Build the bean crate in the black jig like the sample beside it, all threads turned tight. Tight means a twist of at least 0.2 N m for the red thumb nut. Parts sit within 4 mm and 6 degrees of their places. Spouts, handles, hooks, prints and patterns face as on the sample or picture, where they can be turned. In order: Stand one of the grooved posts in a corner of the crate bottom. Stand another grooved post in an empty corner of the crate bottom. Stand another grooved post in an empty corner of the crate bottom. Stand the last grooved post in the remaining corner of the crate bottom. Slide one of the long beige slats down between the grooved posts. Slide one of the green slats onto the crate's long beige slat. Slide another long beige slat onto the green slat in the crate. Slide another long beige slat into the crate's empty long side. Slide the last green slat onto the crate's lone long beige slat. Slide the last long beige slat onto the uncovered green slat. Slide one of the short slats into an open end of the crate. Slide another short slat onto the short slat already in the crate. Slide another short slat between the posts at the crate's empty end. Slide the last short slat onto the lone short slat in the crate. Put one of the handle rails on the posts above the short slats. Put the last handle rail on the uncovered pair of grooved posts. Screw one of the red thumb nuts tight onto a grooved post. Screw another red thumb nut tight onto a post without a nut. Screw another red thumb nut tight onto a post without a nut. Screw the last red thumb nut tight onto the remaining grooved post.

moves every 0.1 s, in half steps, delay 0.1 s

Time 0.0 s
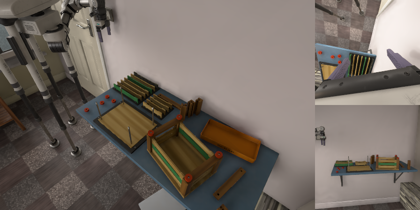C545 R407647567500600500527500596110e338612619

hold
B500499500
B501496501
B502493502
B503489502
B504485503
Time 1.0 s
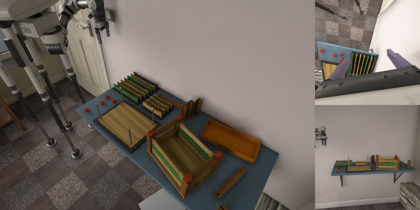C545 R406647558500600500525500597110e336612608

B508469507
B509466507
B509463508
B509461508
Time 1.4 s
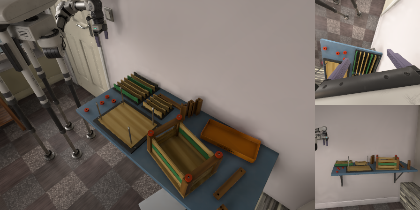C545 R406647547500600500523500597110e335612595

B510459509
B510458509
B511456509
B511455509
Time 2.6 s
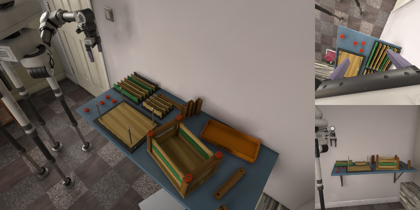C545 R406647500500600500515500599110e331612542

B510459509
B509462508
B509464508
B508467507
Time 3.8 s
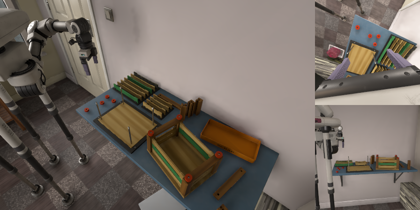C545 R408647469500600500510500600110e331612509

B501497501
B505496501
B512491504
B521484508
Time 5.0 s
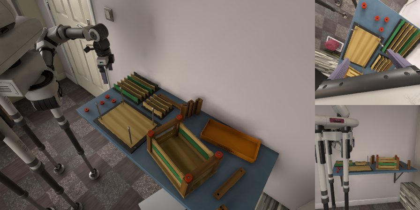C545 R438647449500600500500500600110e360612480

B550462518
B546465517
B540470515
B533475512
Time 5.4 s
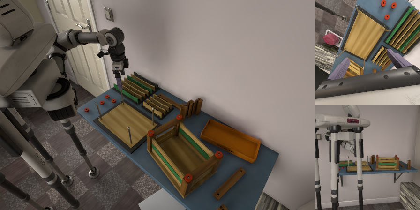C545 R456647439500600500495500600110e376612467

B525481509
B516487506
B508494503
hold
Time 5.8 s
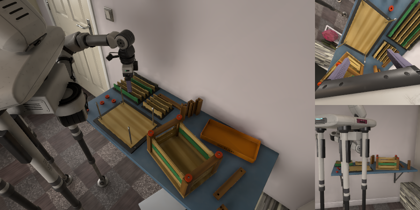C545 R465647435499600500493500600110e382612462

hold
hold
hold
hold
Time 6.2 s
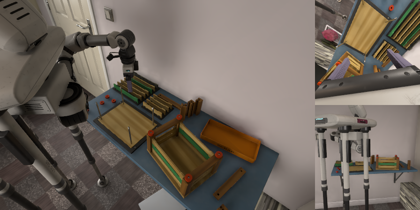C545 R464647436500600500493500600110e382612462

hold
R513506503500500500460
R533514507500498500460
R561524511500494497460
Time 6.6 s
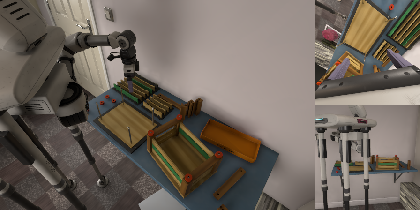C545 R468649436500600500492500600110e385612463

R581532515501488496500e563494515
R593538516502482494500e571490511
R598540519502478494460
R600540520501478493464
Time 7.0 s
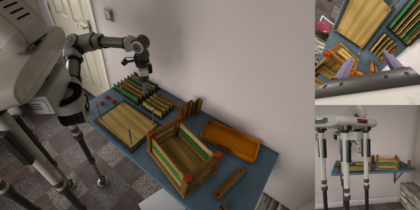C545 R486656440502600501481500598072e400610466

R600540520502478491500
R600540520502478491500
R600540520504476493500
R600540520504476493500
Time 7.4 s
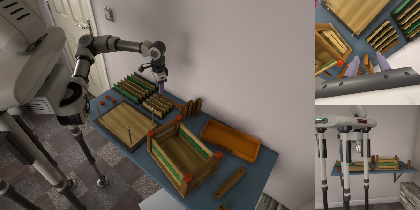C545 R507664444507600503465500594050e417613467

R600540520504478493500
R600540520504478493500
R600540520505476491500
R600540520505476491500
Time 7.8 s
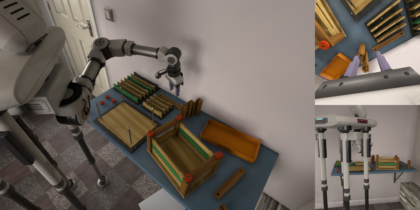C545 R527673448510599507450500587050e434616465

R600540520504478493500
R600540520505478494500
R600540520505478494500
R597540520505480494500
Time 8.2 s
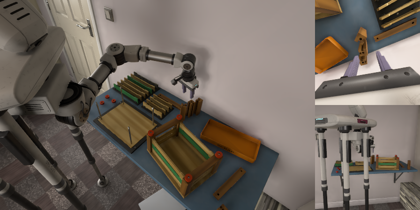C545 R548681452513599511437499578050e452622460

R590536520504484495500
R568528515503490497500
R546518510
R523508506
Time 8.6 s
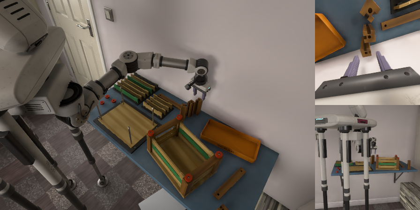C545 R563687456513598514431499572050e465627452

hold
hold
hold
hold
R497516497
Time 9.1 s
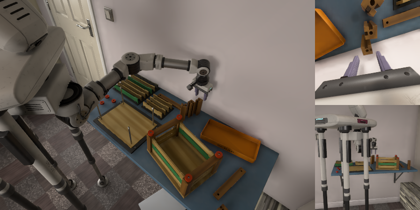C545 R564688456514598514431499572050e466628452

R494532498500500497500
R496554499
R499564502
R500556500
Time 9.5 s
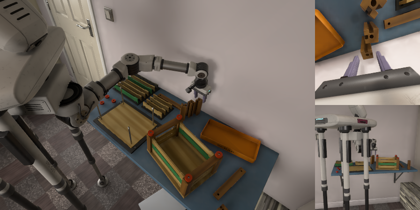C545 R563696456515598514431500572050e465632454

R500536500
R500518500
hold
hold
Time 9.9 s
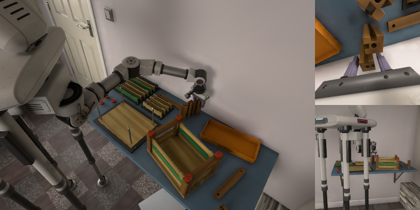C545 R563702456515598514431500572050e465635454

R500498500500500500460
R500498500500500500460
R500500500500500500460
R500500500
R500500500500500500460
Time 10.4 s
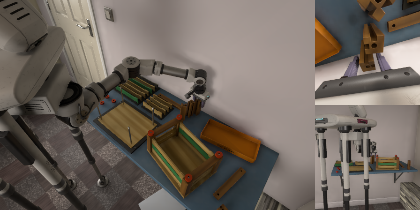C545 R563702456515598514431500572036e465635454

R500500500500500500468
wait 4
R500484500
R500464500
R500434500
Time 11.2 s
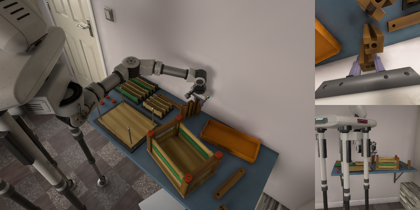C545 R563700456515598514431500572031e465633454

R498410499
R498394499500498500500
R497390500
R497388497500498500500
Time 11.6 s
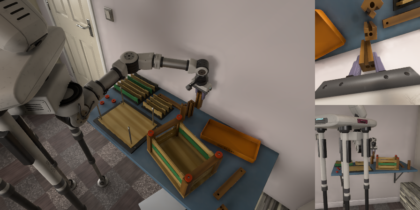C545 R563681455515598514430500572031e464623452

R493390496500498500500
R491398495500496500500
R485414493
R476446491
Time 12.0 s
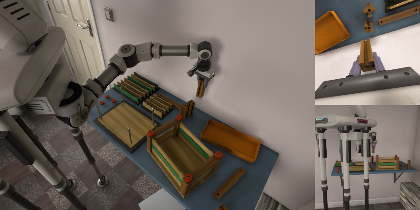C545 R561659455515598515429501570031e463613449

R462474487
R438492478499498502500
R416496467499496502500e429498543
R401498463e421504546
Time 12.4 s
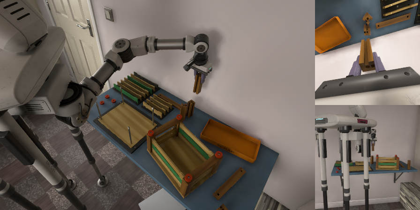C545 R551654451515598515428500570031e452609455

R395498461499498502500
R394496459499496502500
R395496458e422504529
R395498458e429522530
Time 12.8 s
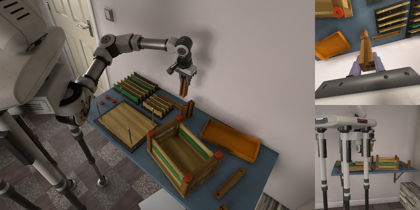C545 R529653442515598515427500568031e435609462

R396498459499498502500e428516524
R394496459499496502500
R395496458499496502500
R404500463
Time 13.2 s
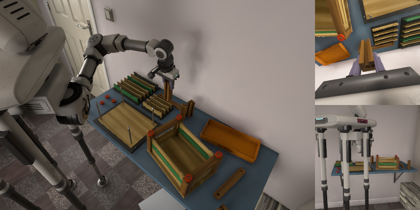C545 R508652434514598516425500567031e419610466

R419506470499498502500
R447520480
R473532488
R491532495
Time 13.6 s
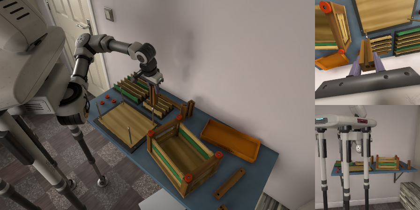C545 R493655428514598516425500566031e410612467

R496522499
R500510500
hold
hold
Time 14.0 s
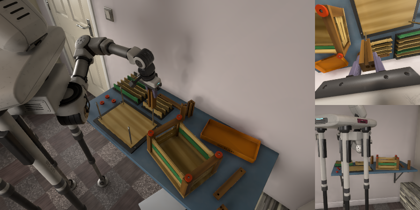C545 R492659428514598515425500566031e410613468

R500500500
hold
R502504501
R503508503
R503510503
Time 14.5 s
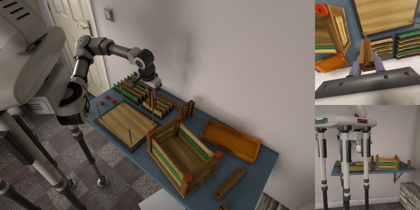C545 R493660428514598515425500566031e410614468

R503512503
R502512501
R500512500
R497510500
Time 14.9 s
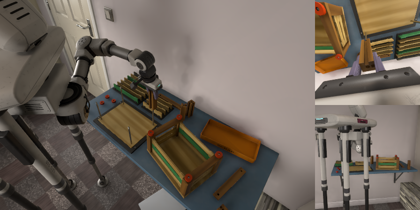C545 R493662428514598515425500566031e410615468

R499510502
R497512503
R499512502
R498510499
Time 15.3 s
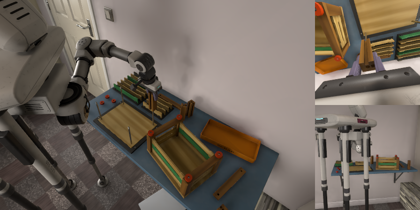C545 R493665428514598515425501566031e410616469

R501506496
R504504495
R504504501
R502502504
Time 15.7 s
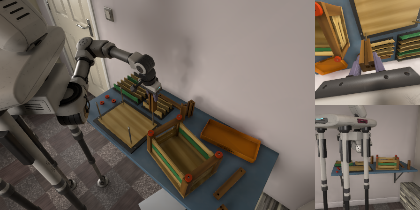C545 R493665428513598515425500566031e411616469

R499504502
R498506499
hold
hold
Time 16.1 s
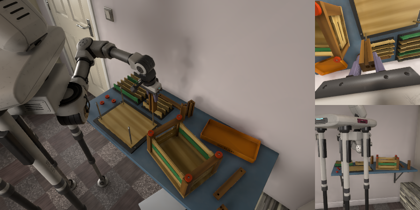C545 R493666428514598515425500566031e410617469

hold
R500512500
R500528500
R500548500
R500560500
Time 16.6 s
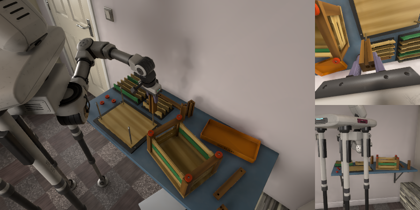C545 R493670428514598515425500566031e411619469

R500568500
R498568499
R500568500
R500568500
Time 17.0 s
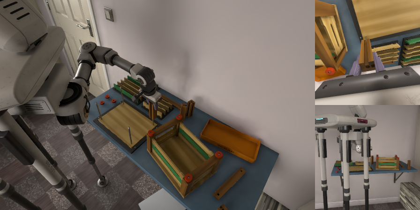C545 R493684428514598515425500566031e412625471

R500562500
R498552499
R498538499
R500522500
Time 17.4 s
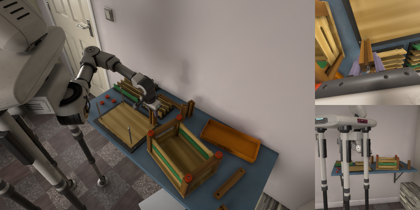C545 R493697428514598515425500566031e412631472

R500508500
hold
hold
R500500500500500500500
hold
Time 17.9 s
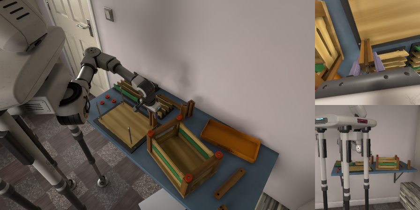C545 R493698428514598516425500566031e413631472

hold
hold
R500500500500500500513
hold
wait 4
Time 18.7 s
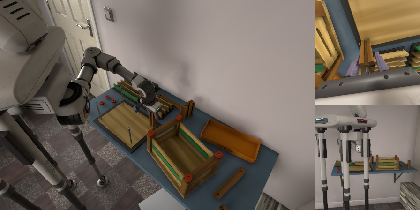C545 R493698428514598516425500566044e413631472

hold
hold
R500486500
R500466500
R500434503
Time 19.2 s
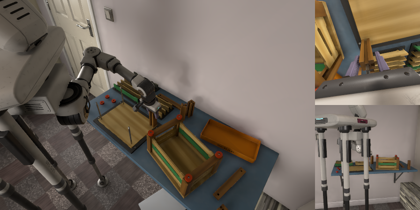C545 R493695428514598516425500566044e412629471

R500412500500500500506
R505408491499498502500
R512420476499496502500
R529442449499492502500
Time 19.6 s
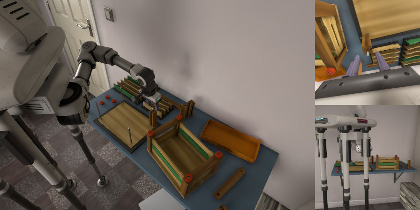C545 R494677426513598515424500565050e413620470

R542464423499484502500
R550482407497476503500
R551494403496470502500
R550500401496468502500
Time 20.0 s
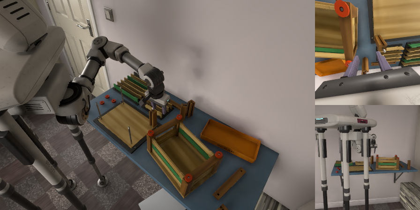C545 R504672408509598516415500552050e436612463

R550504401495468503500
R553506401493468502500e608498444
R553508401494468501500e608528447
R550506401494470501500e603532440
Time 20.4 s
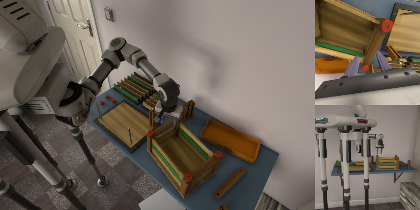C545 R515673388504599514405500530050e459612452

R550508401494470501500
R553506401494468501500
R553506401494468501500
R553506401494468501500
